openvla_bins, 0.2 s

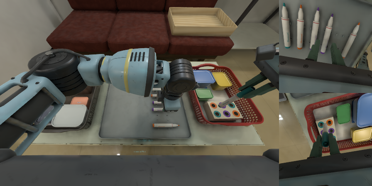R 352 -4 304, 1 51 86, 0 -86 51, 18. L 117 59 436, 4 50 87, 1 87 -50, 30. Base. Head 0 60. Camera 468, 0 -50 -87

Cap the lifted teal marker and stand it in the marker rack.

134 145 132 128 128 128 0 130 129 130 128 124 130 69 128 128 128 128 128
